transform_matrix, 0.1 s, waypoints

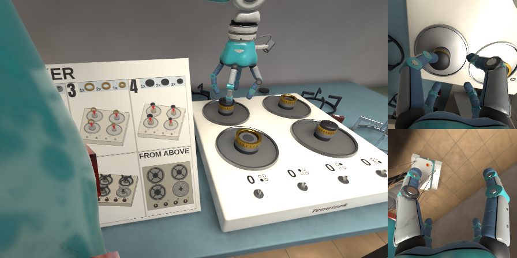R 304 -368 347, 1 1 -100, -49 -87 -1, 126, tips 0 -73 123, 72 0 123, 0 72 123, -72 0 123. L 469 329 143, 0 0 -100, 50 -87 0, 70, tips 0 42 123, 42 0 123, 0 -42 123, -42 0 123. Base. Head 52 38. Camera 130 68 340, 49 62 -61, 78 -62 0
right matrix: 0.870 -0.493 0.010 0.304 -0.493 -0.870 0.006 -0.368 0.005 -0.010 -1.000 0.347; gripper: 0.126; thumb: 0.000 -0.073 0.123; index: 0.072 0.000 0.123; middle: 0.000 0.072 0.123; ring: -0.072 0.000 0.123
left matrix: 0.866 0.500 0.000 0.469 0.500 -0.866 0.000 0.329 0.000 0.000 -1.000 0.143; gripper: 0.070; thumb: 0.000 0.042 0.123; index: 0.042 0.000 0.123; middle: 0.000 -0.042 0.123; ring: -0.042 0.000 0.123
base: 0.000 0.000 0.000
head: 0.902 0.659

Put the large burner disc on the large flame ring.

right matrix: 0.870 -0.493 0.011 0.304 -0.493 -0.870 0.005 -0.367 0.007 -0.010 -1.000 0.347
left matrix: 0.843 0.537 -0.006 0.444 0.537 -0.844 -0.007 0.375 -0.009 0.002 -1.000 0.144; thumb: 0.000 0.041 0.123; middle: 0.000 -0.041 0.123
head: 0.885 0.652
